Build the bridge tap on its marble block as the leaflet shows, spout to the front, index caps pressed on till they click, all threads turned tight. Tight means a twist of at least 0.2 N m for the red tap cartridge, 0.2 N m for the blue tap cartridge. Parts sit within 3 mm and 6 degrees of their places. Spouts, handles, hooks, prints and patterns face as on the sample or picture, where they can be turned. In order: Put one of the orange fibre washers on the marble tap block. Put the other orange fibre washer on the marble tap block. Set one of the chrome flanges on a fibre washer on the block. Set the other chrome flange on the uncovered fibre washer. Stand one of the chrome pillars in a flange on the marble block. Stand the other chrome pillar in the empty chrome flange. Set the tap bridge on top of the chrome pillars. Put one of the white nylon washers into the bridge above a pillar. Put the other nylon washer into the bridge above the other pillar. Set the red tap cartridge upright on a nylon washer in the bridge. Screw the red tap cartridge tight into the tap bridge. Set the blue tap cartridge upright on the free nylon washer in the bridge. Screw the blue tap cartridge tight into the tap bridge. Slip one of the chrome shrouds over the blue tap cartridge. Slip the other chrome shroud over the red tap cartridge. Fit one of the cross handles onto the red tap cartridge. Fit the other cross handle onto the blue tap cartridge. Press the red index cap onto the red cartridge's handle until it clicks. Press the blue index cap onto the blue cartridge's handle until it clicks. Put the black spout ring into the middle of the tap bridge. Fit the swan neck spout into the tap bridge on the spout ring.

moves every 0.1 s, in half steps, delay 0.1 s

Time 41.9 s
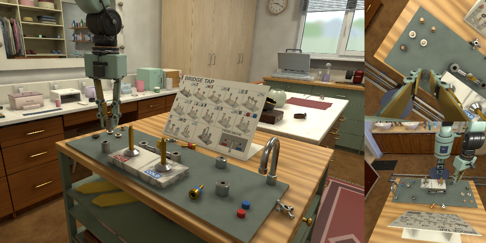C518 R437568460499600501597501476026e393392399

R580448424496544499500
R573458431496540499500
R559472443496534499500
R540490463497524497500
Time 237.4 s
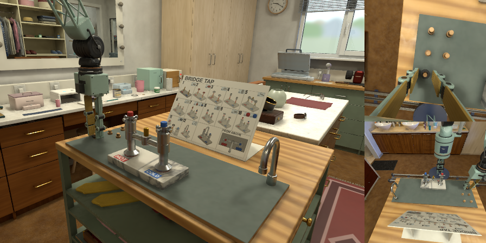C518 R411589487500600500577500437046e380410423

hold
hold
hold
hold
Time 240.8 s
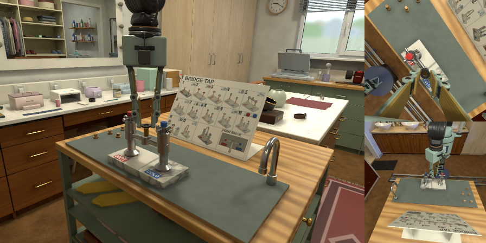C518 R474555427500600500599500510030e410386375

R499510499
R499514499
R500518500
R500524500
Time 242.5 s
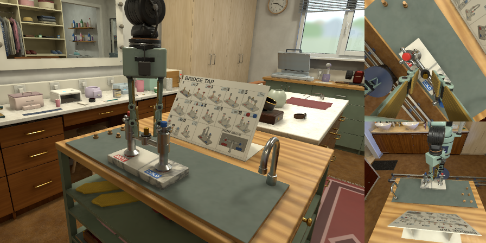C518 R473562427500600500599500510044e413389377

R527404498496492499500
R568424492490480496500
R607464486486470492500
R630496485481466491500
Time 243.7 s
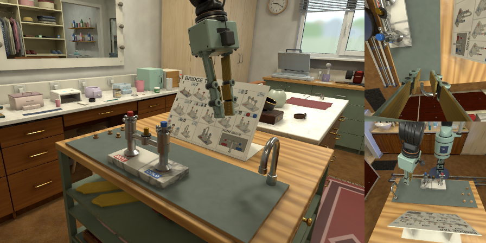C518 R531543420520596481579496561032e431407377

R596506489487474485500
R565514490493482487500
R532520492
R513514495
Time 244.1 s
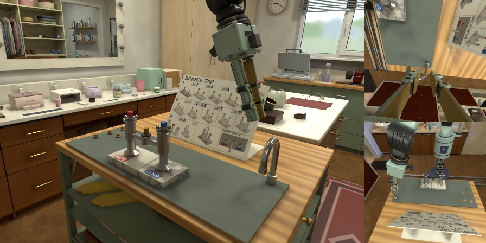C518 R554544417531592477565498576032e438418378

hold
hold
hold
R506516497499500499500
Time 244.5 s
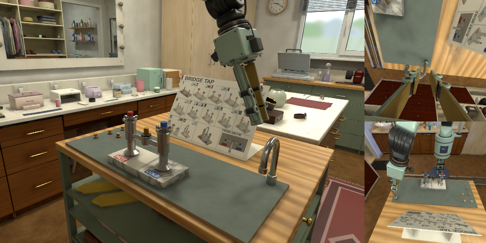C518 R556546417533592477564496577032e438418378

R513534493
R522562485499500499500
R529580478
R533592476
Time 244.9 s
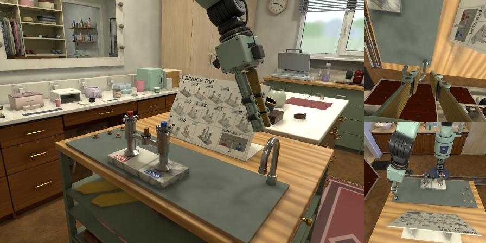C518 R558553415534591476564496577032e441423378

R535592478501498499494
R533586476
R531578479
R522560485
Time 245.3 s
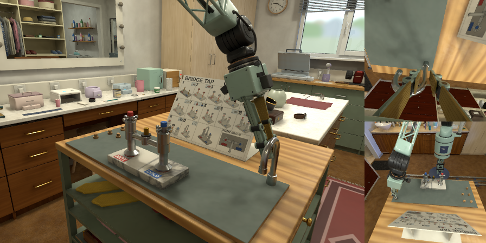C518 R565572411533591476564497577026e449436378

R514540488
R510520493
R506512497
hold
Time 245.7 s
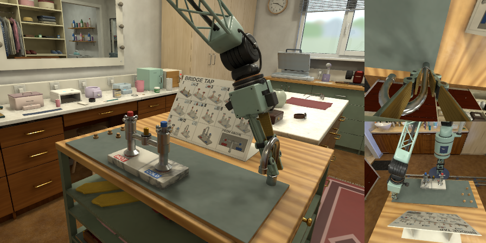C518 R569581408534591477563496577026e453443377

hold
hold
R500500500500500500482
hold
hold
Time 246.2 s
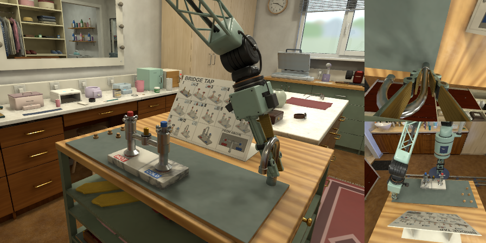C518 R569582408534591477563496577026e453443377

hold
hold
hold
hold
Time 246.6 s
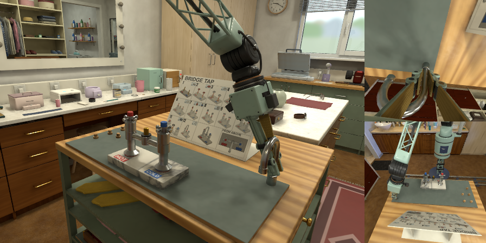C518 R569582408534591477563496577017e453443377

hold
R500482500
R499464499
R499442499
R499430499
R494422500
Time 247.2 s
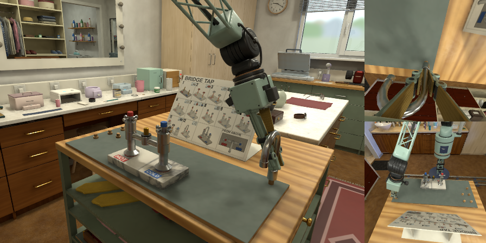C518 R569575408535591477563495578017e451439376

R484420502
R449430510
R411442518
R386452524496502502500
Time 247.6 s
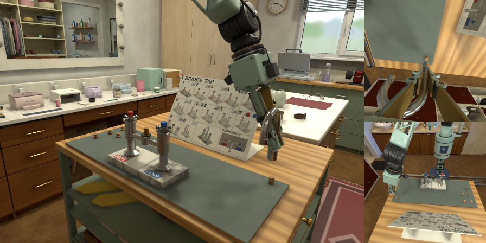C518 R564560408535591478563495577017e446426374

R378462528
R378470528496502507500
R378470525496500507500
R376468526
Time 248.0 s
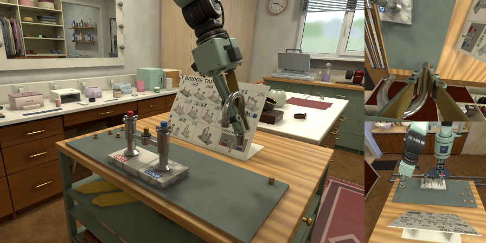C518 R540552414536590477563494578017e430407378

R379468526496502507500
R379470526
R378470528496502507500
R376470526
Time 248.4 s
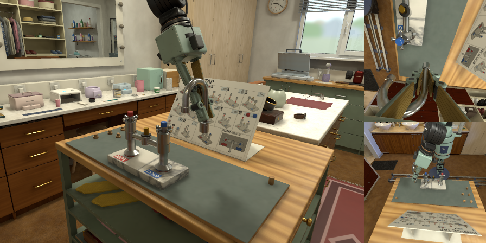C518 R514545419536590476562496578017e414393380

R378470525496502507500
R382476526
R389488524
R410512520
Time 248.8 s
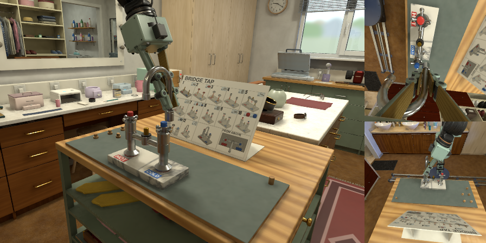C518 R488539424535590475562497578017e399382382

R437534515497500506500
R466542509
R487534505
R497516500
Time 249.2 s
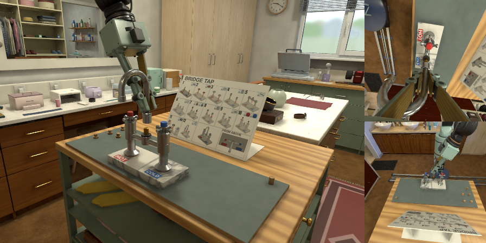C518 R474544427533591474562499578017e393382387

hold
hold
hold
R500506500
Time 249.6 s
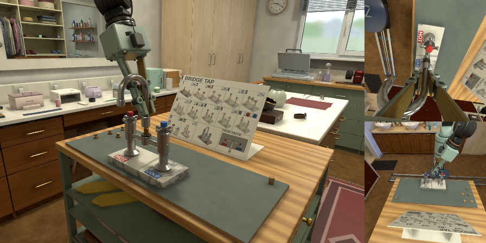C518 R473546427532591474563500578017e394383387

R500510500
R500516500
R500518500
R500524500
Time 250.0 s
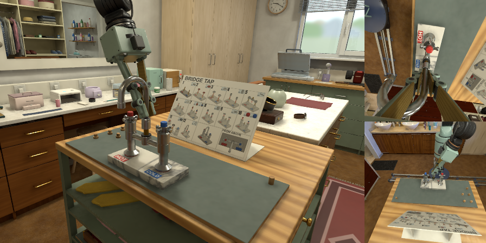C518 R473548427532591474563500578017e395384388

R500530500
R501530499
R501528499
R503526497
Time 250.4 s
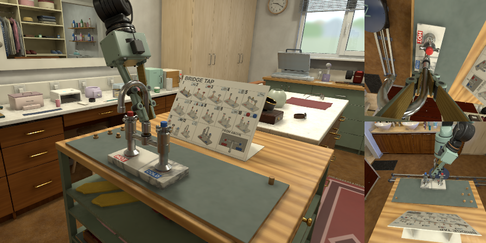C518 R473551427533591474563500578017e396386390

R503526497
R503524497
R503522497
hold
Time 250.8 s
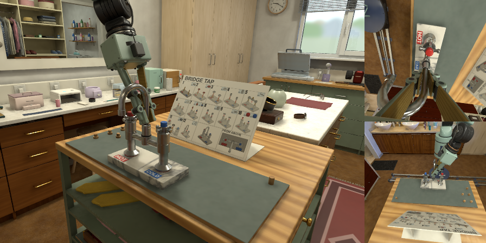C518 R474553427533591474563500578017e396387390

hold
R503512497
R503502497500500500510
R503500497500500500507
hold
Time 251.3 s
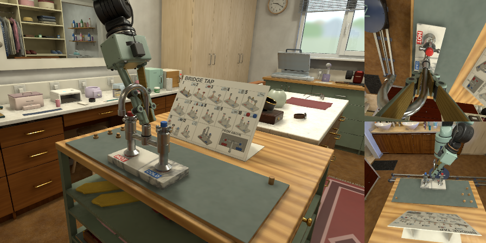C518 R474553427533591474563500578017e396386390

hold
hold
hold
hold
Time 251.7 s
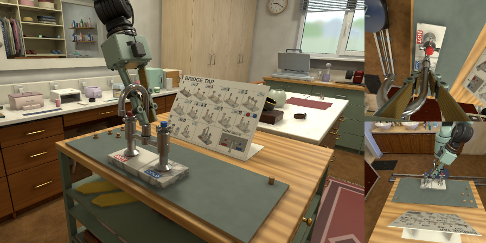C518 R474553426532591474563500578024e396386389

R493484504500500500512
R486464512500500500526
R476432519
R468410525
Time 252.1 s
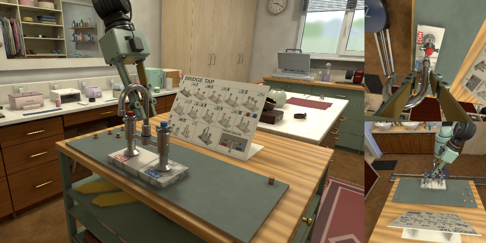C518 R472547428533591474562499578037e394384389

R463394528
R461392532
R467404529
R472422523
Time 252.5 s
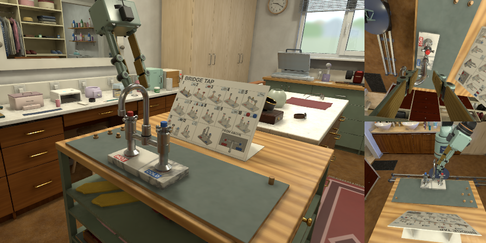C518 R464525434533591475562499578050e383374383

R482446516
R489468509
R496488504
hold
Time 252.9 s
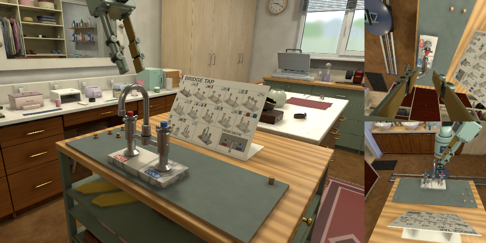C518 R461515437533591475562499578050e377369380

hold
hold
hold
hold
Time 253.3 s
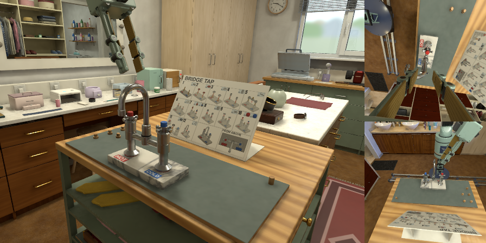C518 R461515437533591474563500578050e377370380

hold
hold
hold
hold
